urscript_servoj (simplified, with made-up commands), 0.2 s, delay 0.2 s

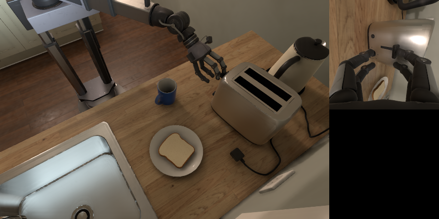R joints -30 111 155 -18 -39 23, 887 426 116, 77 22 -59, 57 16 81, 50, tips 18 -31 147, 18 36 147, -18 30 147, -18 -30 147. Torso joints 841. Camera 1214 -4 711, -43 26 -86, 53 85 -1
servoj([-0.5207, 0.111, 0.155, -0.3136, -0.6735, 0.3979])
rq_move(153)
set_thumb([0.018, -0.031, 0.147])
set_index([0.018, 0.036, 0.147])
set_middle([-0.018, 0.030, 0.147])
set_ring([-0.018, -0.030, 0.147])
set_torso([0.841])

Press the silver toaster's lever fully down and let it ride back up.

servoj([-0.5221, 0.112, 0.156, -0.3272, -0.6665, 0.4092])
rq_move(178)
set_thumb([0.018, -0.030, 0.147])
set_index([0.018, 0.026, 0.147])
set_torso([0.792])
